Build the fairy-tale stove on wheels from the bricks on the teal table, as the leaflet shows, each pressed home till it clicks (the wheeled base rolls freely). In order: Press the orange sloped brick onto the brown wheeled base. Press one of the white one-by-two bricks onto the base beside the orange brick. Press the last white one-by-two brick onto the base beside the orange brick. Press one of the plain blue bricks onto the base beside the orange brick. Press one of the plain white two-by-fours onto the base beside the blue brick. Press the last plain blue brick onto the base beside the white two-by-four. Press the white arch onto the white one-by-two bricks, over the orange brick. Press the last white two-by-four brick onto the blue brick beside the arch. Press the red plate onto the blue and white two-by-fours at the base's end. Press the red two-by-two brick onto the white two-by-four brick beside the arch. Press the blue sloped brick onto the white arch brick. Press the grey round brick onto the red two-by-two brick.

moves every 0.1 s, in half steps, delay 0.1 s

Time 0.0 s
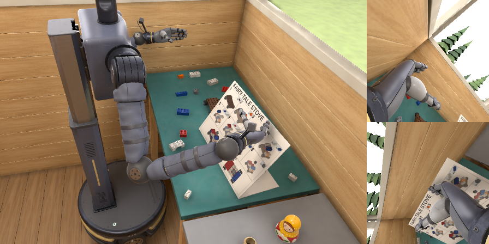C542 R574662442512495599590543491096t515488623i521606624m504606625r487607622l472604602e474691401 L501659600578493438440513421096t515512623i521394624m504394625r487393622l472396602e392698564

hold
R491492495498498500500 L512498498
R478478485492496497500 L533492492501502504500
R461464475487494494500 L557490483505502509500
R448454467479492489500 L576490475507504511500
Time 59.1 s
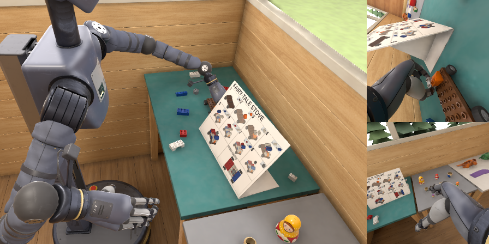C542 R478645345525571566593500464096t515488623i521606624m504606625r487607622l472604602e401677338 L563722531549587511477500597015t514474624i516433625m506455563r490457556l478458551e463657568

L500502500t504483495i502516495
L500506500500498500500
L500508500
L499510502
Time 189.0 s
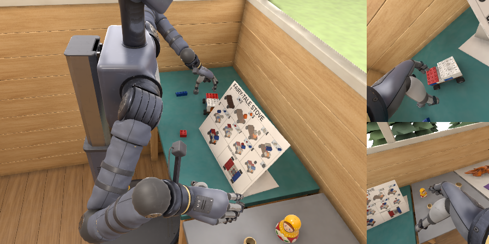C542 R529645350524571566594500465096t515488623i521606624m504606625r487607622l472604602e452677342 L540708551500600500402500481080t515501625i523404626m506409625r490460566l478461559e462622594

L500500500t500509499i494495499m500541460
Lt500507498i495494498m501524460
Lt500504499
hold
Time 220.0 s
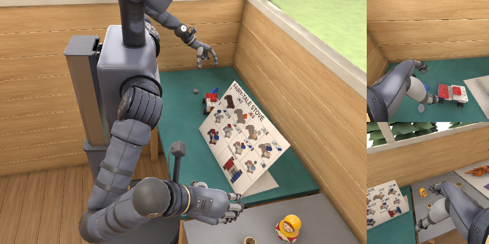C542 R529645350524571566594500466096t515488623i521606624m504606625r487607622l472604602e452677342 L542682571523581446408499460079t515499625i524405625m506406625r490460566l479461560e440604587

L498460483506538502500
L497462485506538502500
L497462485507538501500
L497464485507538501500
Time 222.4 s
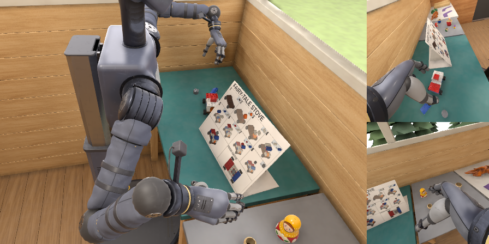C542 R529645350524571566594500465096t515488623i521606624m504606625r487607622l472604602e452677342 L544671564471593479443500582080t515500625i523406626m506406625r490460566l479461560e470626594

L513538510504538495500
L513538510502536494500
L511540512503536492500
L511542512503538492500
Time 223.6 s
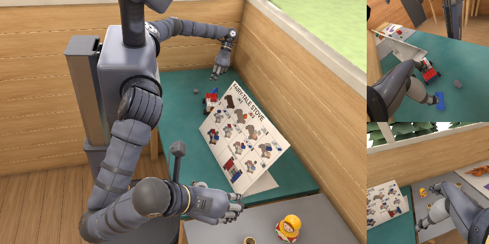C542 R529645350524571566594500465096t515488623i521606624m504606625r487607622l472604602e452677342 L553701574479598504519500598080t515500625i523406626m506406625r490460566l479461560e496642586

L517568524499530494500
L514558518499520494500
L512546514500512497500
L508530512
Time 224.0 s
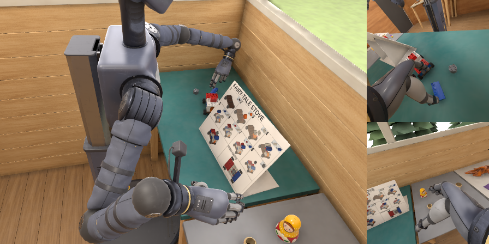C542 R529645350524571566594500465096t515488623i521606624m504606625r487607622l472604602e452677342 L556715579483598506539501592080t515500625i523406626m506406625r490460566l479461560e505648580

L507518508501502498500
L502508504
hold
hold
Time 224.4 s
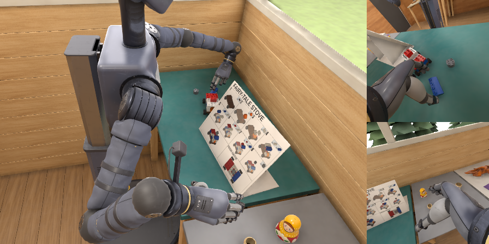C542 R529645350524571566594500465096t515488623i521606624m504606625r487607622l472604602e452677342 L558720581484599507542500591080t515500625i523406626m506406625r490460566l479461560e509650577

hold
hold
L501512498500502500500
L502526497
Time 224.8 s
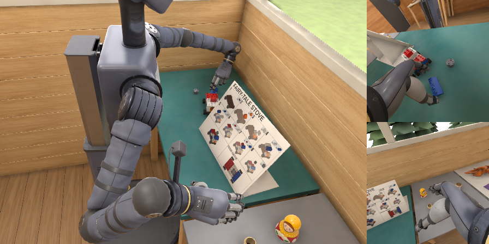C542 R529645350524571566594500465096t515488623i521606624m504606625r487607622l472604602e452677342 L558721581485599507542500591080t515500625i523406626m506406625r490460566l479461560e509651577

L502536497
L502540497t500499500i500502500m500502500
L498536499t500495500m500504500r500500499l500500499
L498528499t500499500m500503500r500501500l501500500
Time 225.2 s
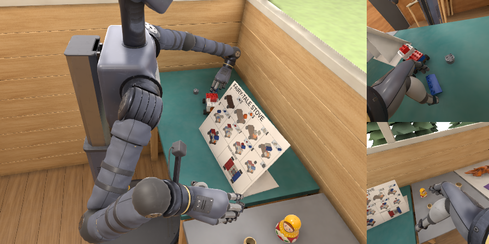C542 R529645350524571566594500465096t515488623i521606624m504606625r487607622l472604602e452677342 L558728580484599507542500591078t515500625i523407626m506407625r490460566l479461560e512653574

L500516500t500498500i500503500m500503500r500500501l501500500
L501508498t500491500i500505500m500505499r500500499l500500499
L500504500t500499500i500501500m500501500r500499500l499500500
Lt500493500i500503500m500504500r500500499l500500499
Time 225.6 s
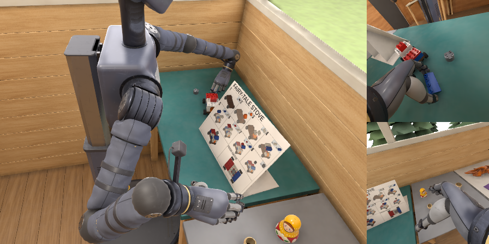C542 R529645350524571566594500465096t515488623i521606624m504606625r487607622l472604602e452677342 L558731580484599507542500591067t515493625i523411626m506412625r490460566l479461559e513655572

Lt500504499i500499499m500498500r500500501l500500501
Lt500500499i500502499m500504500
Lt500498500i500504500m500505500
Lt500495500i500506500m500505500
Lt500495500i500506500m500505500
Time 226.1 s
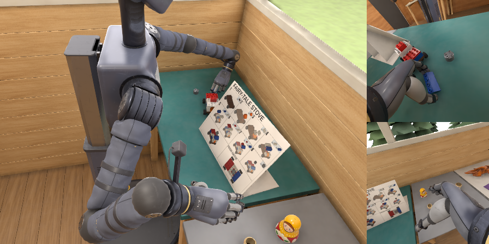C542 R529645350524571566594500465096t515488623i521606624m504606625r487607622l472604602e452677342 L558731580484599507542500591065t515493624i523413625m506415625r490460566l478461560e513655572

Lt500501500i500505500m501500500
Lt500487499i500506500m500506499r500500499l501500499
Lt501472496i499511499m500512497r500500497l501500497
Lt503460491i499517498m499518496
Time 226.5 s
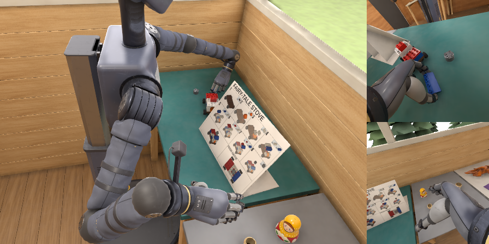C542 R529645350524571566594500465096t515488623i521606624m504606625r487607622l472604602e452677342 L558731580484599507542500591061t515493624i524417625m507417625r490460566l479461560e513655572

L500498500t503462492r500500497l501500497
L500490500t503461491i499520497m499520495r500500497l501500497
L500478500r500500497e496484515
L500464500r500500497l500500498
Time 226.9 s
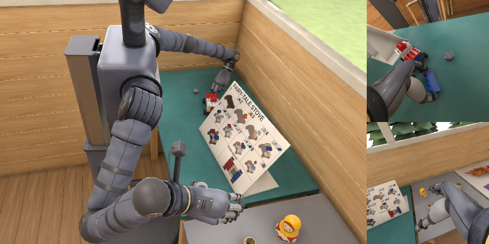C542 R529645350524571566594500465096t515488623i521606624m504606625r487607622l472604602e452677342 L558731580484598507542500591058t515490624i524417625m506417625r490460562l479461556e513655572

L500456500r500500497l500500498
L500458500
L500466500t504461490i498520497r500499497l500499498
L500482500
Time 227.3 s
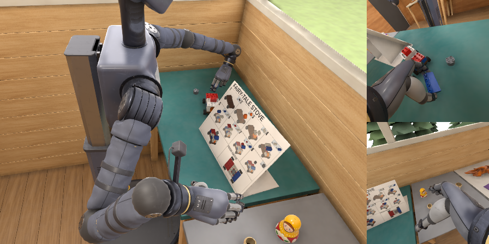C542 R529645350524571566594500465096t515488623i521606624m504606625r487607622l472604602e452677342 L558722580485599508542500591058t515490624i524417625m506417625r491460559l479461553e510651576

L500494500499500502500
hold
Lr499499499l500499499
L498498499
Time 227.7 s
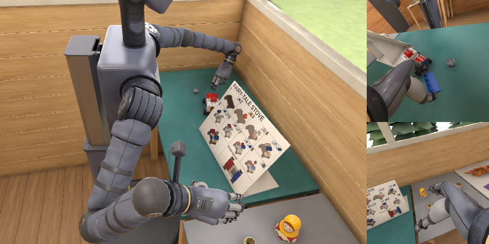C542 R529645350524571566594500465096t515488623i521606624m504606625r487607622l472604602e452677342 L558720580484598507542500591057t516490624i523417625m506417625r491459557l479460552e510650577

L497490490500492500500
L496482482500484500500r500498499l500499500
L496476473500476500500
L495472468500470500500
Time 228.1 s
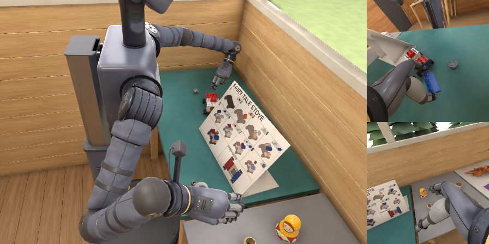C542 R529645350524571566594500466096t515488623i521606624m504606625r487607622l472604602e452677342 L558718578484598506537500593057t516489624i523417625m506417625r490458556l478459551e507649579

L495472465500466500500
L493476467500464500500
L495480471498462499500
L496482473498462499500
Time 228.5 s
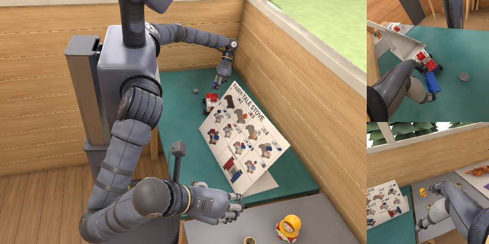C542 R529645350524571566594500466096t515488623i521606624m504606625r487607622l472604602e452677342 L557713571482598503514500599057t516489624i523417625m506417625r490457556l478458551e498647584

L496486476500462500500
L497486478500464500500t502461490
L496488479498464499500
L496488479498464499500
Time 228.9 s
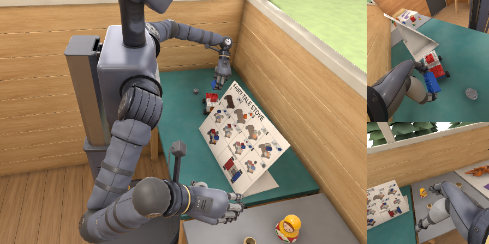C542 R529645350524571566594500466096t515488623i521606624m504606625r487607622l472604602e452677342 L556709566483598498487500599057t516489624i523417625m506417625r490457556l478458551e489644588

L496490479500462500500
L496490479500462500500
L495490481498464499500
L495490481498464499500
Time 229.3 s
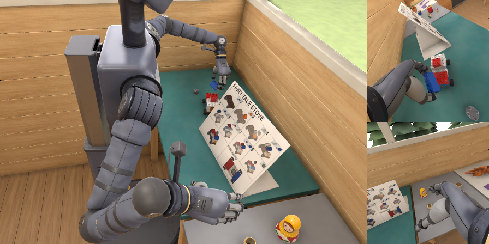C542 R529645350524571566594500466096t515488623i521606624m504606625r487607622l472604602e452677342 L555707561484598493460500592057t515489624i523417625m506417625r490457556l478458551e481640591

L495492481500464500500
L498492480500464500500
L498492480500462500500
L496492479500462500500
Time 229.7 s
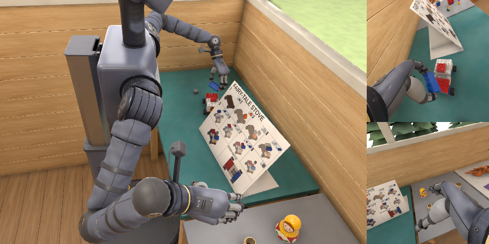C542 R529645350524571566594500466096t515488623i521606624m504606625r487607622l472604602e452677342 L554705556486598489437500578057t515489624i523417625m506417625r490457556l478458551e474634593

L495494478500464500500
L493494477500464500500
L496492476500464500500
L496492473500462500500
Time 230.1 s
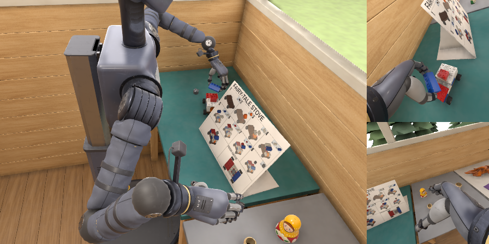C542 R529645350524571566594500465096t515488623i521606624m504606625r487607622l472604602e452677342 L554704552490598486418500558057t515489624i523417625m506417625r490457556l478458551e468629594

L494492472500462500500
L492492468500464500500
L493494464500464500500
L492496458500462500500
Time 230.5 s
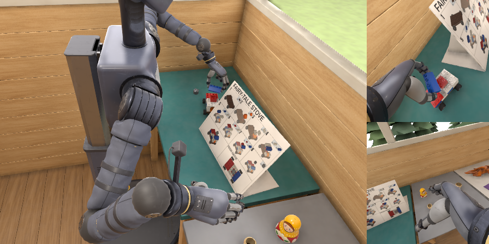C542 R529645350524571566594500465096t515488623i521606624m504606625r487607622l472604602e452677342 L552702545494599484405500531057t515489624i523417625m506417625r490457556l478458551e465626594

L494498457498466499500
L495502458498470499500
L496508463500478500500
L496512469500484500500
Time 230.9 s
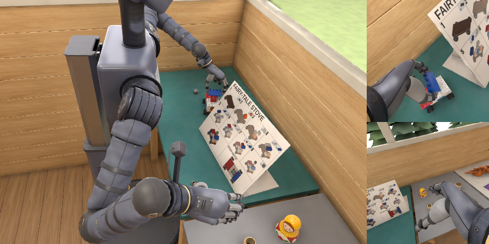C542 R529645350524571566594500465096t515488623i521606624m504606625r487607622l472604602e452677342 L551702537498598483401500510057t515489624i523417625m506417625r490457556l478458551e467628594

L498516480
L499516494t501461491
L500514500
L499510502
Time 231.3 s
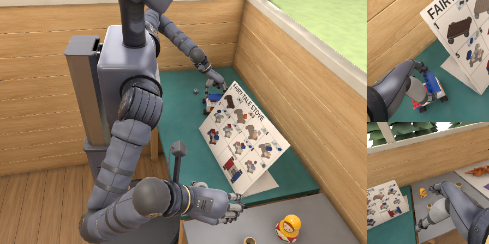C542 R529645350524571566594500465096t515488623i521606624m504606625r487607622l472604602e452677342 L551705532500598483400500503057t515489624i523417625m506417625r490457556l478458551e469632593

L499506502
hold
L500502500
hold
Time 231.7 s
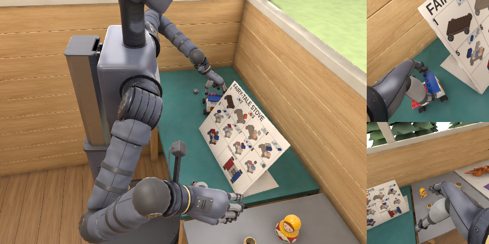C542 R529645350524571566594500465096t515488623i521606624m504606625r487607622l472604602e452677342 L550706532500598483400500503057t514490624i523417625m506417625r490457556l478458551e469633593

hold
Lt504461490
hold
hold
L502506501502498501500
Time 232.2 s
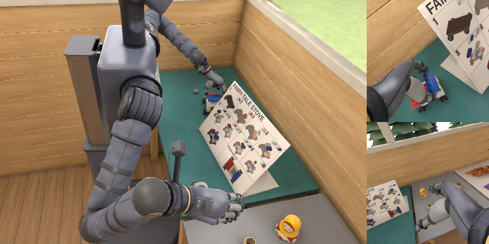C542 R529645350524571566594500465096t515488623i521606624m504606625r487607622l472604602e452677342 L550706532499598483400500503057t514490624i523417625m506417625r490457556l478458551e469633593

L503514500502496501500
L503520500e511506499
L500522500
L500516503
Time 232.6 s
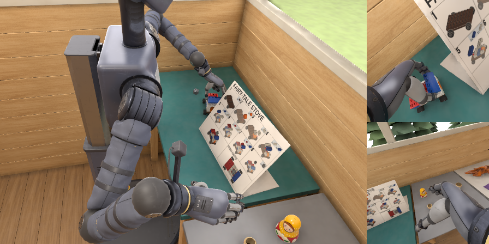C542 R529645350524571566594500465096t515488623i521606624m504606625r487607622l472604602e452677342 L551709532499599483400499501057t514490624i523417625m506417625r490457556l478458551e471634593

L499512504
L499506504
L500506503
L499506502
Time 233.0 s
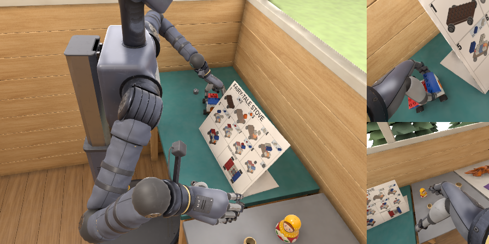C542 R529645350524571566594500465096t515488623i521606624m504606625r487607622l472604602e452677342 L551712533499599483400499501057t514490624i523417625m506417625r490457556l478458551e471635593

L500506500500498500500
L503502500
L504500501501496498500
L502500501501500498500
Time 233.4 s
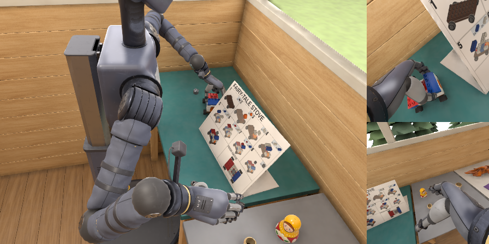C542 R529645350524571566594500465096t515488623i521606624m504606625r487607622l472604602e452677342 L551713533499599483400500500057t514490624i523417625m506417625r490457556l478458551e472635593

L497502500500506500500
L494502501500502500500
L494500501500496500500
L497500500500498500500
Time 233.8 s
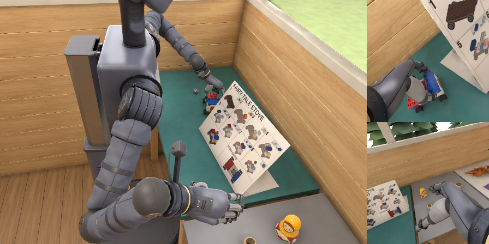C542 R529645350524571566594500465096t515488623i521606624m504606625r487607622l472604602e452677342 L551713533500599484400500500057t515489624i523417625m506417625r490457556l478458551e471635593

L500500500500504500500
L503502500
L503506500500500500500
L503510500
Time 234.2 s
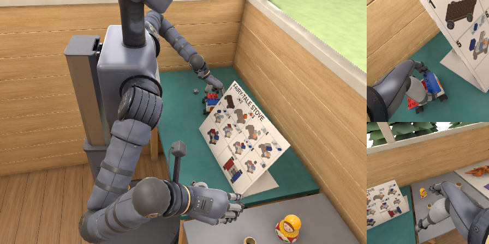C542 R529645350524571566594500465096t515488623i521606624m504606625r487607622l472604602e452677342 L551713533500599484400500502057t515490624i523417625m506418625r490457556l478458551e471635593

L502514501
L502514501
hold
hold
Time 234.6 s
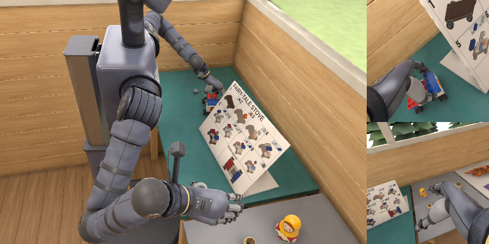C542 R529645349524571566594500466096t515488623i521606624m504606625r487607622l472604602e452677343 L551713533500599483400500502057t515490624i523418625m506418625r490457556l478458551e471636593

hold
L500506503t501479498i499510500m500510499
L500498503t500499500i500500501m500501500
L502498501t500502500i500499500m500499500
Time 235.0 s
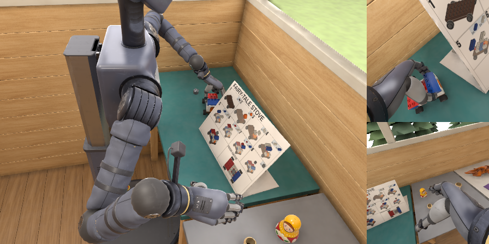C542 R529645349524571566594500465096t515488623i521606624m504606625r487607622l472604602e452677343 L551713533500599484400500502058t515491624i523417625m506417625r490457556l478458551e471635593

L502498501t500502500i500498500m500498500
L500496500t500503500i500496500m500496500
L500492500502498501500t500507500i500492500m500492500r500501502l500501501
L501484498507498501500t500506500i500494500r500503503l500500503
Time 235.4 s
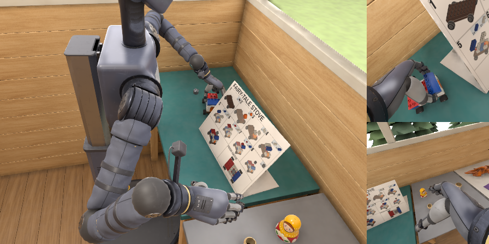C542 R529645350524571566594500465096t515488623i521606624m504606625r487607622l472604602e452677342 L551713533500599484400500501066t515495624i523414626m506414625r490457556l478458551e471635593

L500474497513500500500t500502500i500497500m500497500r500501505l500501503
L494470498516500500500t500499500r500501503l501502506
L487472500518500499500t500498500r500499505
L465482503518500499500r500501505l500500503
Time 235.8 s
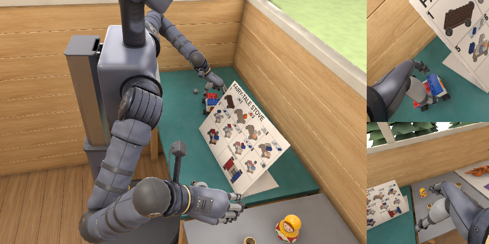C542 R529645350524571566594500465096t515488623i521606624m504606625r487607622l472604602e452677342 L550707533500600493400500500074t515498624i523409626m506410625r490459561l478460556e472635593

L443494504517500501500r500501505l500500502
L449504503517498501500t500499500
L469508501516498500500
L487506500
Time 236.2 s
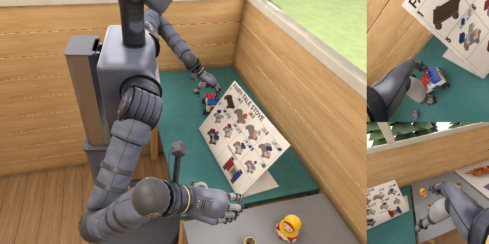C542 R529645350524571566594500466096t515488623i521606624m504606625r487607622l472604602e452677342 L541706534500600506400500500073t515497624i523409626m506410625r490460566l478461559e469632593

hold
hold
hold
L499500502
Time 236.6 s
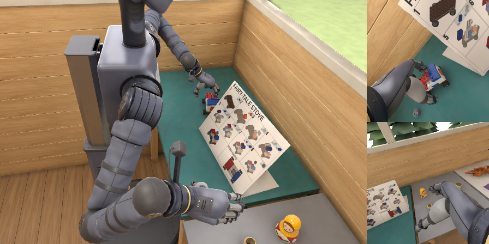C542 R529645350524571566594500465096t515488623i521606624m504606625r487607622l472604602e452677342 L540707535500600508400500500073t515497624i523409626m506410625r490460566l478461559e469633593

L500502503
L500516503
L500530500
L500536500
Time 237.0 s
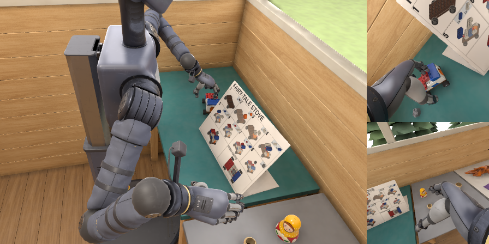C542 R529645349524571566594500465096t515488623i521606624m504606625r487607622l472604602e452677342 L540708535501600508400501500072t515497624i523410626m506410625r490460566l478461559e469633593

L498544503i501500500
L498550506i502499500
L497552508
L497554510i503498501
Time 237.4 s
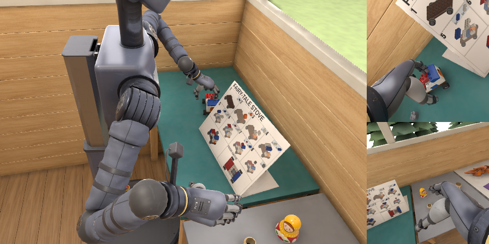C542 R528645349525570567594500466096t515488623i521606624m504606625r487607622l472604602e452677343 L540710534507599508400507501071t515497624i521411624m506410625r490460566l478461559e469635593

L496552512502498517500i504498502
L497544513m501499500
L497530513i505498502
L498498512
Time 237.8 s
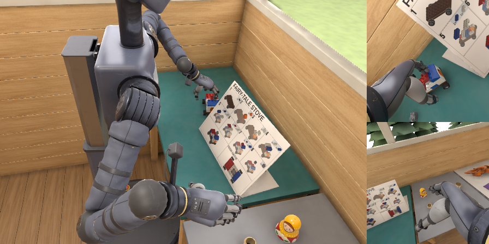C542 R528645349525571567594500466096t515488623i521606624m504606625r487607622l472604602e452677343 L540710534508599508400508501072t515497624i523410625m506410625r490460566l478461559e469635593

L500466510
L503452502i501500501
L498454499i498501500
L497472498
